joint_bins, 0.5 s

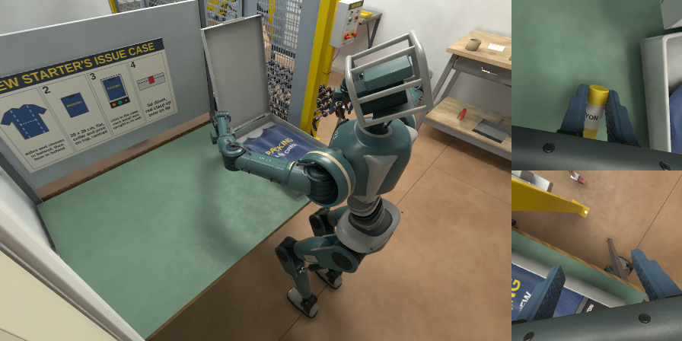R joints 104 84 -89 130 -87 102 95, 335 -358 189, 9 -11 -99, -77 -64 0, 77. L joints 82 21 -89 54 83 -74 11, 638 159 40, 16 -6 -98, -39 -92 -1, 21. Torso joints 346. Base. Camera -211 757 907, 51 -50 -70, -69 -73 2

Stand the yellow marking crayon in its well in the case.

128 128 128 128 128 128 128 179 125 156 132 161 133 127 83 38 128 128 128 128
